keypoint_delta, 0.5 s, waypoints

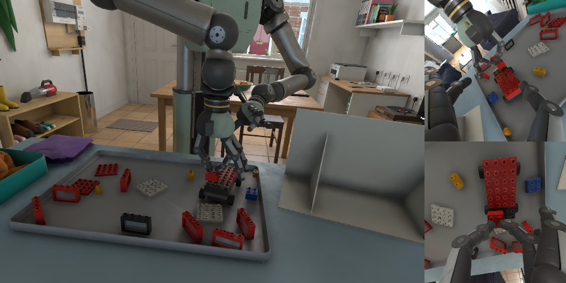R 19 300 573, 0 100 0, 95 0 -31, 6, tips 0 -9 145, 23 83 143, 0 14 147, -23 80 144. L 91 255 697, -42 34 -84, -61 58 54, 87, tips 0 53 145, 23 -100 132, 0 -51 147, -23 -100 132. Base. Camera 410, 2 38 92, 100 -6 0

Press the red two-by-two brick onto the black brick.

R500500500505500498494500502t500505498i500500500m500492497r500501500 L476561531493471480569571514t500500500i500496497m500500500r500496497 B500500500
